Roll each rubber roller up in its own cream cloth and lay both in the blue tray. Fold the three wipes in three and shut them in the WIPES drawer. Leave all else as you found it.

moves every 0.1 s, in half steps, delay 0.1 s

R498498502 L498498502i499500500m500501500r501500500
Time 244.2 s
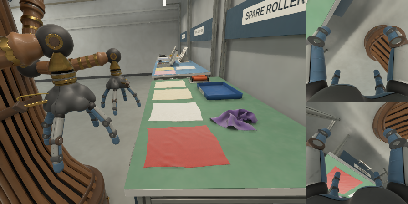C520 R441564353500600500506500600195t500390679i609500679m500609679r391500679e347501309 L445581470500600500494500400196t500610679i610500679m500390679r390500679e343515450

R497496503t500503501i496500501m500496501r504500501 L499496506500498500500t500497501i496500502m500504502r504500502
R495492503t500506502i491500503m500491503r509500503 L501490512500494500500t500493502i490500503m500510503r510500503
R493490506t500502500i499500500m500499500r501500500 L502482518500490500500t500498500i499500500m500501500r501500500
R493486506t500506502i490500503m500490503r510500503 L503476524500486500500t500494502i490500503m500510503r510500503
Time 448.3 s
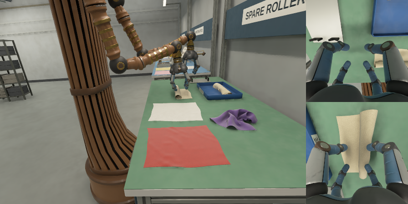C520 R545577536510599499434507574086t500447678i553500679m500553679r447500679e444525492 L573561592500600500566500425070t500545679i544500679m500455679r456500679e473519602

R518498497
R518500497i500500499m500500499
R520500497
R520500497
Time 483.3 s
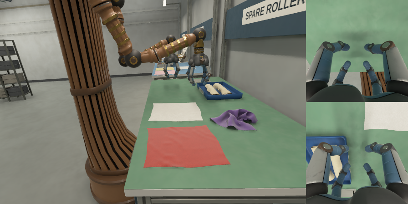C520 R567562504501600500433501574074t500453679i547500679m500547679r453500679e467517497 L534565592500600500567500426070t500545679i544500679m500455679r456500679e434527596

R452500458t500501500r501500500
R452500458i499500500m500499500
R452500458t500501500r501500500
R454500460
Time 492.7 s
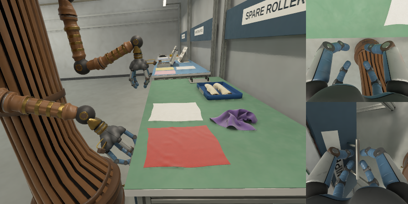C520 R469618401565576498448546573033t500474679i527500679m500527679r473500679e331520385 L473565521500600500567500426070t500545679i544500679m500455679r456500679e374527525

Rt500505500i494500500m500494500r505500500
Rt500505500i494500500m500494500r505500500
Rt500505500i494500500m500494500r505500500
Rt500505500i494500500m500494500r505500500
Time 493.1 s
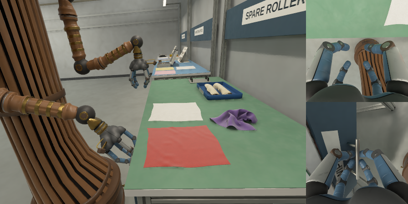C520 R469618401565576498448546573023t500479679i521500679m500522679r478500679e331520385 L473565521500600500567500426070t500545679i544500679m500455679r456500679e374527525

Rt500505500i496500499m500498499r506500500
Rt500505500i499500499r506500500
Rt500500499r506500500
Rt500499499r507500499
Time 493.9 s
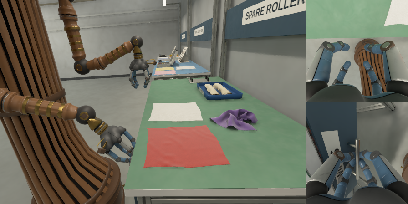C520 R469619401564576498448546573009t500487678i515501679m501516678r488500678e331520385 L473565521500600500567500426070t500545679i544500679m500455679r456500679e374527525

Rt500517489i475497483m498475483r525499482
Rm498476484
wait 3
R496490502
R490490502
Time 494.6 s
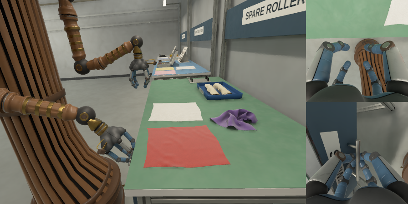C520 R469619401564576498448545573002t500491676i512502677m501513677r491502677e331520385 L473565521500600500567500426070t500545679i544500679m500455679r456500679e374527525

R486492503
R486490503m497476484
R486490501i477497484
R486490501
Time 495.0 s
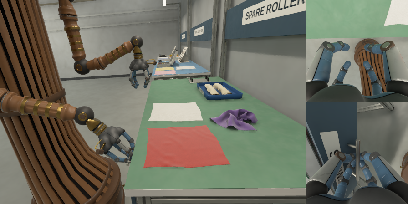C520 R467619401564577498448545573002t500491676i512502677m501512676r491502677e330519385 L473565521500600500567500426070t500545679i544500679m500455679r456500679e374527525

R486490503
R486490503
R488490503
Ri477496484
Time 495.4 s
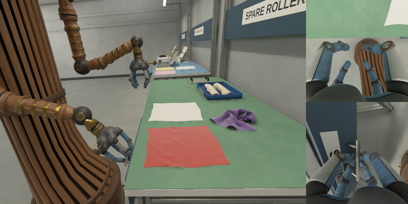C520 R465619401564577498448546573002t500491676i511502677m501512676r491502677e328518384 L473565521500600500567500426070t500545679i544500679m500455679r456500679e374527525

hold
hold
R494490502i476498483m499476484
R488490503
R478490501
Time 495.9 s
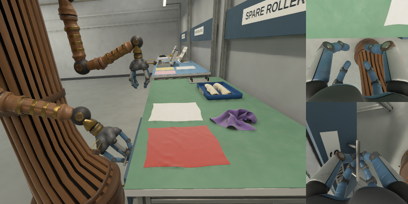C520 R464619401565576498448546573002t500491676i512502677m501512676r491502677e327518384 L473565521500600500567500426070t500545679i544500679m500455679r456500679e374527525

R470490502
R464492502
R458492502
R456492502
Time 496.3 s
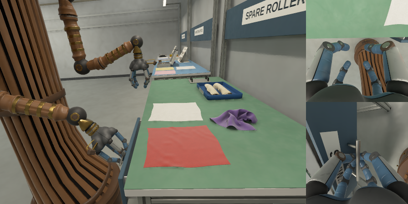C520 R458619401565576498449546573002t500491676i512502677m501512677r491502677e323517384 L473565521500600500567500426070t500545679i544500679m500455679r456500679e374527525

R456492502
R456492502
R454492502
R456492502
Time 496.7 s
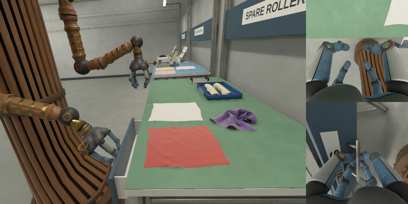C520 R449619401565576498449546573002t500491676i512502677m501513677r491502677e317514384 L473565521500600500567500426070t500545679i544500679m500455679r456500679e374527525

R456492502
R456492502
R454492502
R454492502
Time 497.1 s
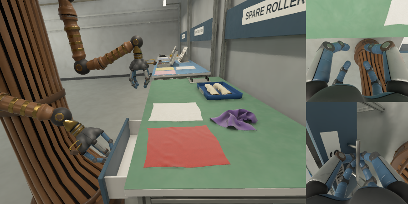C520 R441619402565576498449546573002t500491676i512502677m501513677r491502677e310510384 L473565521500600500567500426070t500545679i544500679m500455679r456500679e374527525

R454492502
R456492502
R456492502
R458492502
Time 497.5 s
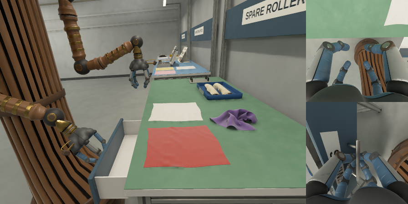C520 R434619402565576498449546573002t500491676i512502677m501513677r491502677e304507385 L473565521500600500567500426070t500545679i544500679m500455679r456500679e374527525

R460492502
R466492502
R474492501
R480492501
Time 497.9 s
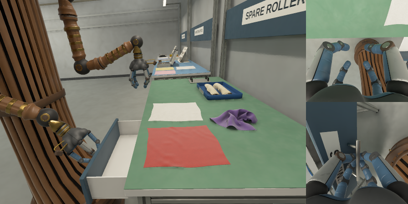C520 R426619402565576498449546573002t500491676i512502677m501513677r491502677e299503387 L473565521500600500567500426070t500545679i544500679m500455679r456500679e374527525

hold
hold
hold
R494492502
R488492503
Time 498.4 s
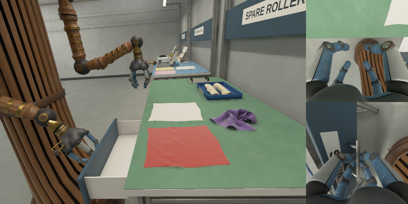C520 R424619402565576498449546573002t500491676i512502677m501513677r491502676e298502387 L473565521500600500567500426070t500545679i544500679m500455679r456500679e374527525

R484492501
R482490501
R484492503
R484492503
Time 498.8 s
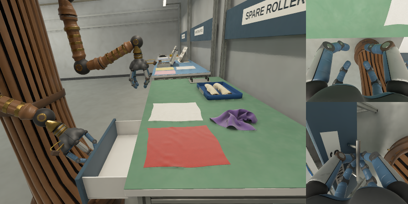C520 R422619402565576498449546573002t500491676i512502677m501513677r491502677e296502388 L473565521500600500567500426070t500545679i544500679m500455679r456500679e374527525

R482490501
R482490501
R482492503
R484492503
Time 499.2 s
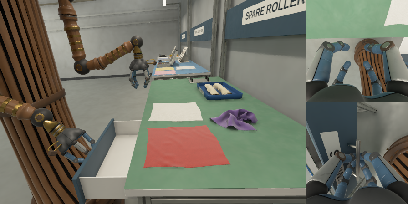C520 R420619402565576498448546573002t500491676i512502677m501513677r491502677e295500389 L473565521500600500567500426070t500545679i544500679m500455679r456500679e374527525

R484490501
R484490501
R484492503
R482492503
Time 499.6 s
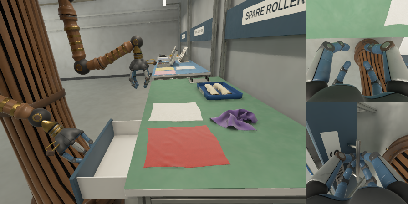C520 R417619402565576498449546573002t500491676i512502677m501513677r491502676e293499389 L473565521500600500567500426070t500545679i544500679m500455679r456500679e374527525

R482490501
R482490501
R484492503
R482492503
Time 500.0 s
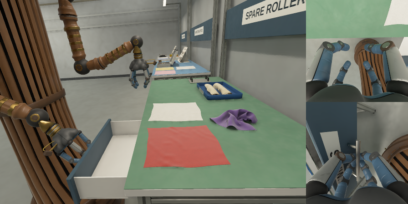C520 R415619402565576498449546573002t500491676i512502677m501513677r491502676e292498390 L473565521500600500567500426070t500545679i544500679m500455679r456500679e374527525

R482490503
R482490503
R484490503
R484490503
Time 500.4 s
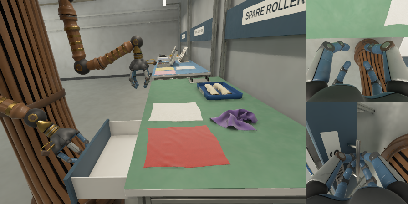C520 R412619403565576498449546573002t500491676i512502677m502513677r491502676e290497391 L473565521500600500567500426070t500545679i544500679m500455679r456500679e374527525

R484490501
R482490501
R482490503
R482490503
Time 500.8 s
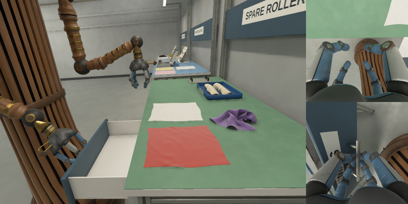C520 R410619403565576498449546573002t500491676i512502677m502513677r491502676e289496392 L473565521500600500567500426070t500545679i544500679m500455679r456500679e374527525

R484490503
R484490503
R484490503
R482490501
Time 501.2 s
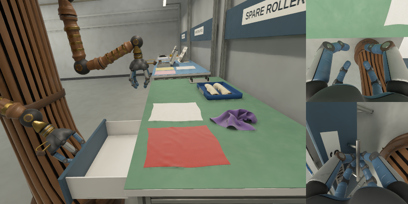C520 R407619403565576498449546573002t500491676i512502677m502513677r491502676e287494393 L473565521500600500567500426070t500545679i544500679m500455679r456500679e374527525

R482490501
R482490503
R482490503
R482490501
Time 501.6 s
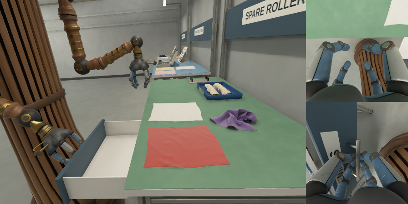C520 R405619403565576498449546573002t500491676i512502677m502513677r491502676e286493394 L473565521500600500567500426070t500545679i544500679m500455679r456500679e374527525

R484490501
R484490503
R482490503
R482490501
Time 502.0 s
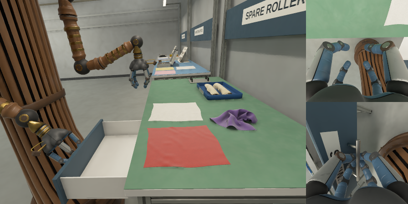C520 R403619403565576498449546573002t500491676i512502677m502513677r491502676e284492395 L473565521500600500567500426070t500545679i544500679m500455679r456500679e374527525

R482490501
R482490503
R482490503
R482490503
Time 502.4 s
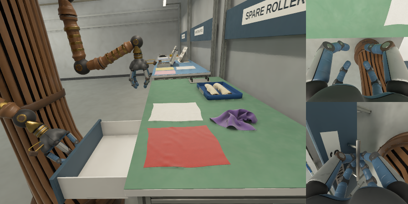C520 R400619403565576498449546573002t500491676i512502677m502513677r491502676e283491396 L473565521500600500567500426070t500545679i544500679m500455679r456500679e374527525

R482490503
R482490503
R484490503
R482490503
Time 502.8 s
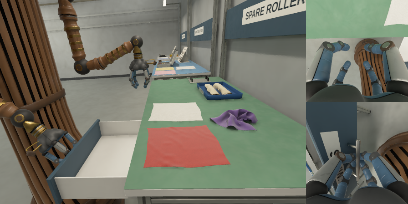C520 R397619403565576498449546573002t500491676i512502677m502513677r491502676e282489398 L473565521500600500567500426070t500545679i544500679m500455679r456500679e374527525

R482490501
R482490503
R482490503
R482490503
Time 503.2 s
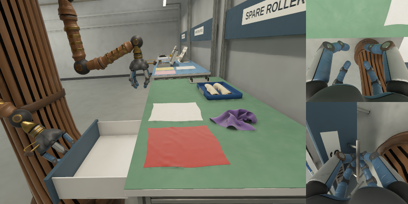C520 R395619403565576498449546573002t500491676i512502677m502513677r491502676e280488399 L473565521500600500567500426070t500545679i544500679m500455679r456500679e374527525

R482490503
R482490503
R482490503
R482490501
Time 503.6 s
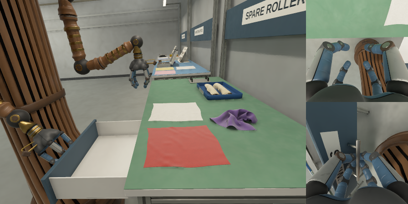C520 R392619403565576498449546573002t500491676i512502677m502513677r491502676e279487400 L473565521500600500567500426070t500545679i544500679m500455679r456500679e374527525

R482490501
R482490503
R482490503
R482490503
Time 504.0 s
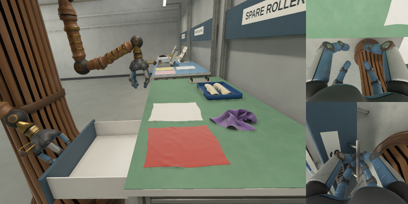C520 R390619403565576498449546573002t500491676i512502677m502513677r491502676e278486402 L473565521500600500567500426070t500545679i544500679m500455679r456500679e374527525

R482490503
R484490503
R486490503
hold
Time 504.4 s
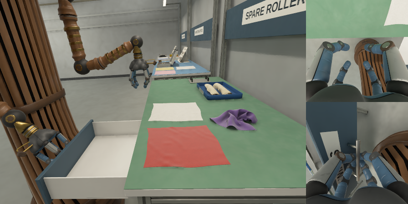C520 R387619403565576498449546573002t500491676i512502677m502513677r491502676e277484403 L473565521500600500567500426070t500545679i544500679m500455679r456500679e374527525

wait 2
R494492502t500508495i487499492m499487492r513499492
Rt500499500i499500500m500499500r501500500
R494494500i501500500m500501500r499500500
Rt500499499i501500499m500501499r499500499
Rt500499499i501499499m499501499r499500499
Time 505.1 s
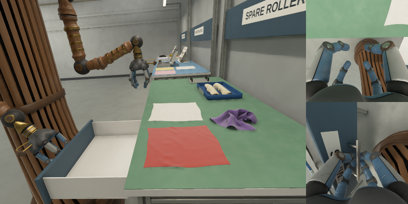C520 R387619403565576498449546573006t500489677i514503678m502515678r489502678e277484403 L473564521500600500567500426070t500545679i544500679m500455679r456500679e374527525

Rt500498500i501499499m499501499r498500499
Rt500490501i508498500m498508500r489499500
Rt500482501i517497500m497517500r480499500
Rt500483501i520496500m497520500r478498501
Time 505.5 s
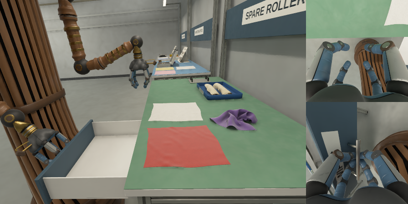C520 R386619403565576498449546573018t500483677i519502678m502520677r483501677e277484403 L473565521500600500567500426070t500545679i544500679m500455679r456500679e374527525

Rt500490501i511498501m499511501r488499502
Ri502500501m500501501r497499502
Rr502500501
hold
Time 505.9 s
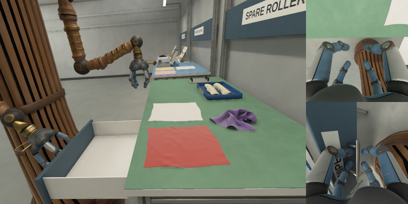C520 R386619403565576498448546573045t500469678i533500678m500533678r468500679e276483403 L473565521500600500567500426070t500545679i544500679m500455679r456500679e374527525

hold
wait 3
R492492500
R482482503
R476474503
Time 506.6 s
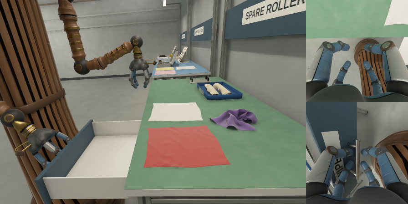C520 R386618403565576498448546573042t500469679i531500678m500531678r469500679e276483403 L473565521500600500567500426070t500545679i544500679m500455679r456500679e374527525

R480470501500500502500t500498500i502500500m500502500r498500500
R484466499500500506500
R492464496501500510500t500497500i503500500m500503500r496500500
R496462494499502514500t500497500i503500500m500503500r496500500e490476450
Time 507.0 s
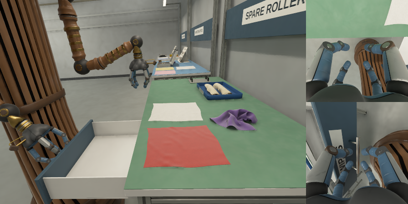C520 R381612404563578498447544572045t500468679i532500678m500532678r468500679e272476400 L473565521500600500567500426070t500545679i544500679m500455679r456500679e374527525

R498462494499502514500t500497500i503500500m500503500e492478452
R498464494499500512500t500497500i503500500m500504500r497500500e496482454
R500472494500500508500
R500484496500500504500
